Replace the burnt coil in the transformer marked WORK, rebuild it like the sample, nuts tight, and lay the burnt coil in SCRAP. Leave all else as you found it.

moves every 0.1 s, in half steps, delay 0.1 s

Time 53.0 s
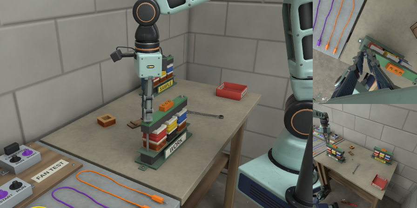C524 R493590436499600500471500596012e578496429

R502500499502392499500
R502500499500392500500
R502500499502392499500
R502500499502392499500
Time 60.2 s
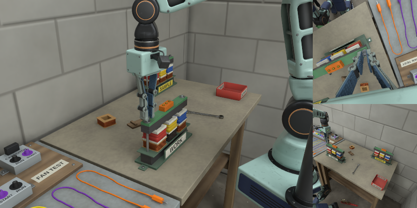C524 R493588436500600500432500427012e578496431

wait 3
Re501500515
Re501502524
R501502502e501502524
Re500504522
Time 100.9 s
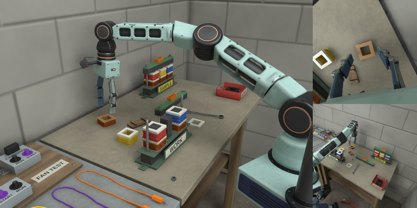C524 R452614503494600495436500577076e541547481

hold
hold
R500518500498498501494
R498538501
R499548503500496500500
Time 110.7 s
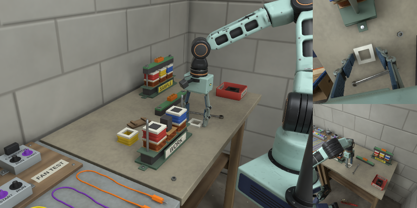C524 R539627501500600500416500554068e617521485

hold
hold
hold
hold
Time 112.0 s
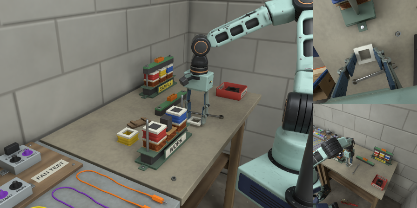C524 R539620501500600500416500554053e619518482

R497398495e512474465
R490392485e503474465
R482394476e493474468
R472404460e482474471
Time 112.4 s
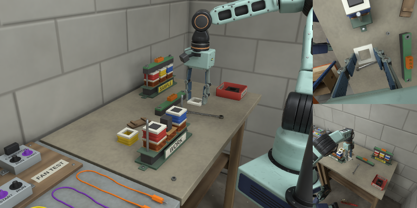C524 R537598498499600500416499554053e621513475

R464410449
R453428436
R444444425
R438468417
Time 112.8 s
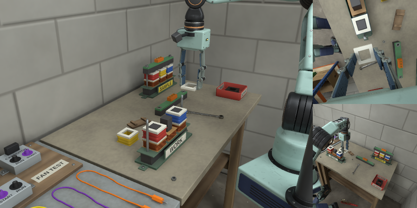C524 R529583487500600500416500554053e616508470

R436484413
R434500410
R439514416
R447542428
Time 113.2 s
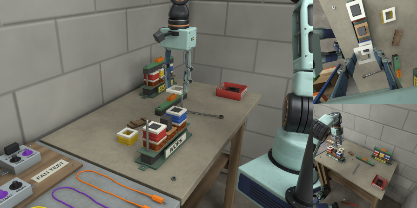C524 R515580468501600500416500554053e604503464

R459566447
R476568469
R490556489
R500530500
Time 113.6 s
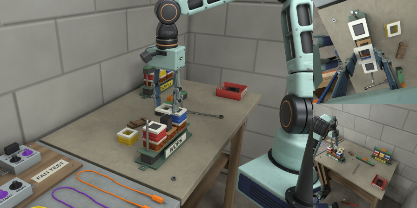C524 R507593458501600500416501554053e593503463

hold
R500500500
hold
R500502500
R500506500
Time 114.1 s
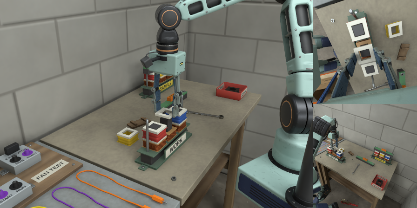C524 R507595458500600500416500554053e592503464

R498512501
R498516501
R501518502
R503526501e495508513
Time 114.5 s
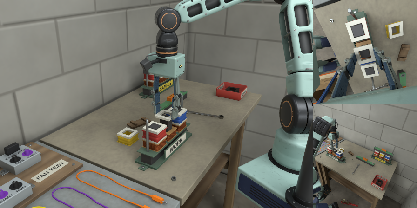C524 R507598458500600500416500554053e592504464

R500534500
R498540501
R500538500
R500530500
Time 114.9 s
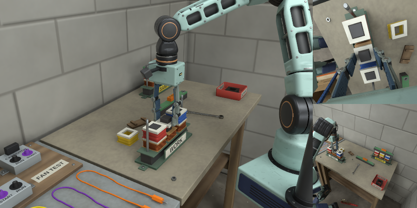C524 R507606458500600500416500554053e589506467

R500520500
hold
R500502500
hold
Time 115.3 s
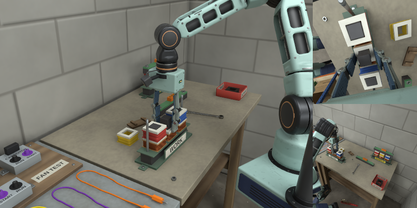C524 R507609458500600500416500554053e588506468

hold
R500502500500500500515
hold
hold
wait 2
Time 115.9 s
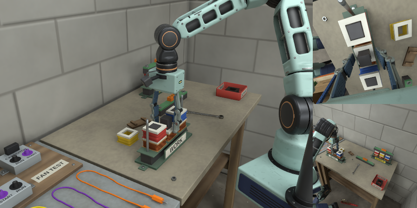C524 R507609458500600500416500554068e588506468

hold
R500482500
R500452500
R490432503
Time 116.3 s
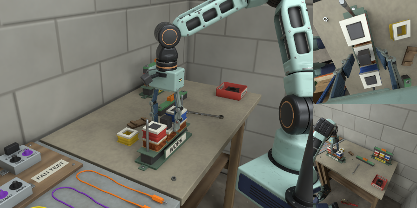C524 R507607458500600500416500554068e589506468

R471426509
R443440521500500500508
R416470529e430532534
R401502535e408548544
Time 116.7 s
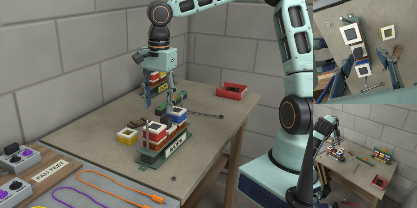C524 R499593462500600500416500554075e587505466

R399524535e405556537
R410546530
R430572525
R455578517
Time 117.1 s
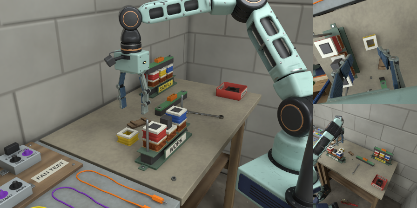C524 R479600468501600499416501553076e568517475

R478568509
R494544501
R500520500
R500506500
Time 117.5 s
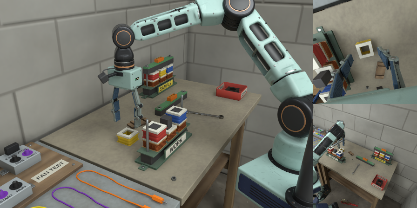C524 R475612470501600500416501553076e560523478

hold
hold
R500522500500500500494
R501544502
R499556503e493522517
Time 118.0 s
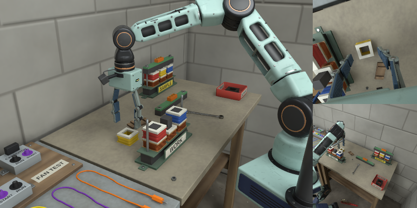C524 R475615470500600500416500554071e560525479

R498550501
R500538500
R500522500
R500510500
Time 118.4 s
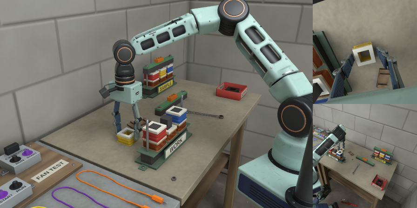C524 R475625470501600500416500553070e558528481

hold
R500500500
R500500500500500500481
hold
hold
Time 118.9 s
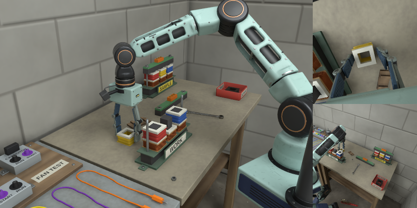C524 R475626470500600500416500553069e558528481

hold
hold
hold
R500500500500500500494
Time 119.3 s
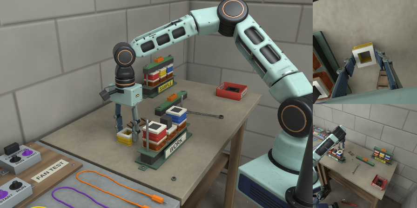C524 R475626470500600500415500553056e558528481

hold
hold
R500468500
R502432499
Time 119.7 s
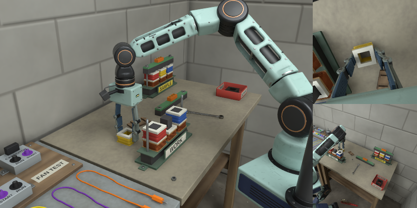C524 R475624470501600500416501554056e558527480

R511404495
R524396490e540456481
R546398484e557450479
R565412478500500500500
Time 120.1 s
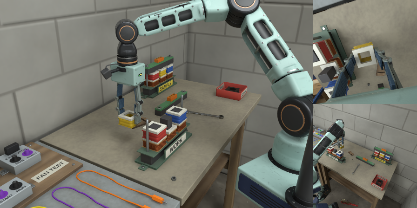C524 R480603468500600500416500554056e567518476

R577426471
R589436468
R595458467
R593484468e584462457
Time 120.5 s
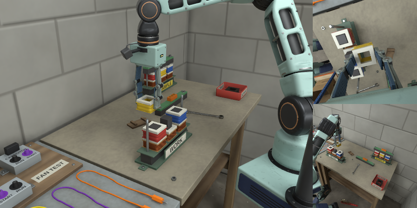C524 R498589462499600500416499554056e586505466

R566516477
R534534488
R511528495
hold
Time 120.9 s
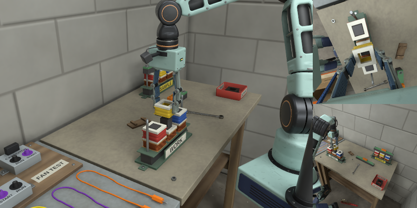C524 R507593458500600500416500554056e593503462

hold
R501498502
R501500502
R500506500
R500510500
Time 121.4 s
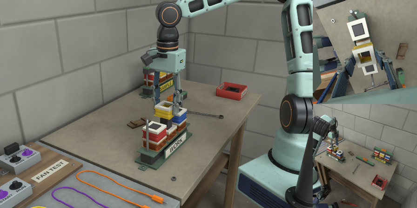C524 R508594459500600500416500554056e593503463

R500512500
R500514500
R500520500
R500526500
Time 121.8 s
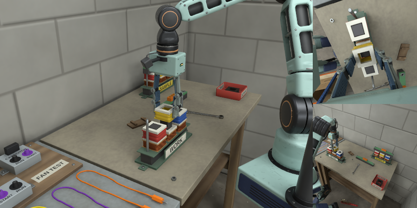C524 R507597459500600500416500554056e592503464

R500530500
R500528500
R500524500
R500516500
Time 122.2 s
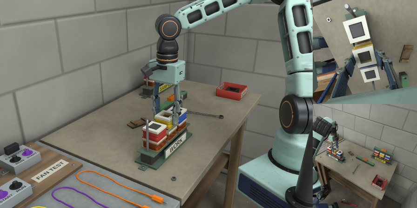C524 R508604458500600500416500554056e590504466

hold
R500502500
hold
hold
R500498500
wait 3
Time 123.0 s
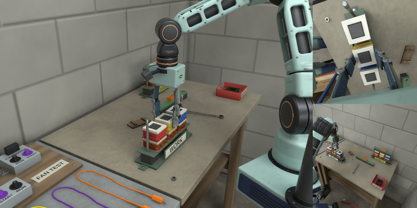C524 R508605458500600500416500554056e590505466

R500500500500500500514
hold
hold
hold
R500488500
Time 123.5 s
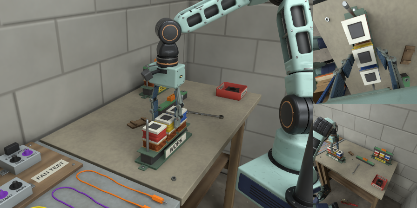C524 R507605458500600500416500554070e590505466

R500462500
R501432506
R503412521
R506412544500500500482
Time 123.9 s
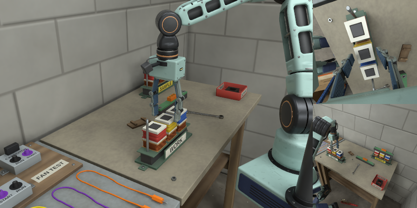C524 R507595460499600500416499554070e594502462

R509438573
R511466597
R512488607
R514498611e504528549
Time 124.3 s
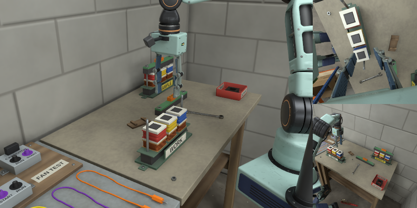C524 R509583473499600500416499554052e597504465

R513508609e502532550
R513516609e498532546
R511522606502500499500e495532545
R511530606e493536546
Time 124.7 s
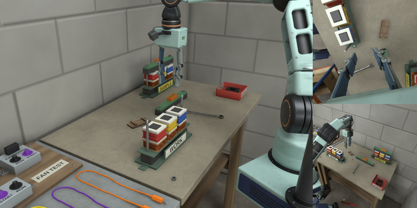C524 R512585497499600499416500554052e598510476

R511540601e493538546
R511546601e493542546
R510550599e492544544
R510552595e490546543
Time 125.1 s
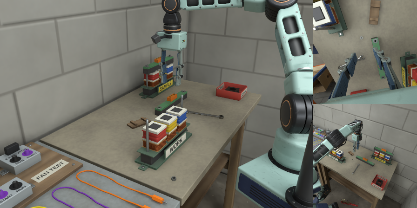C524 R515594522500600499415501553052e595522489

R510552593e488548539
R510548584e485546534
R507540570e486538527
R505524547e493524517
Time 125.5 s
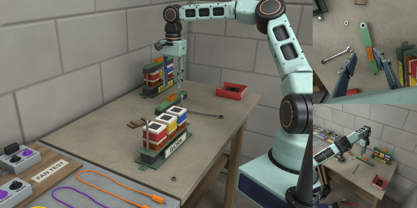C524 R517606541500600499415501553052e592532497

R501508520e496510506
R500502504
hold
hold
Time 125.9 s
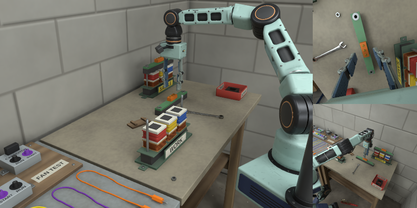C524 R518608545500600499415500553052e592534497

R500520500502500499494
R500542500
R500558500
R500560500
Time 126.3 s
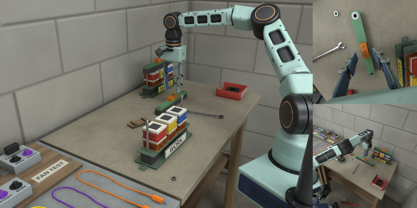C524 R518614545500600500415500553046e592535499

R500558500
R498552501
R498538501e503518512
R500522500
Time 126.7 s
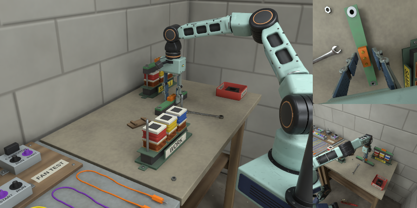C524 R518626545501600500415500553046e592539501

hold
R500502500
hold
R500500500500500500460
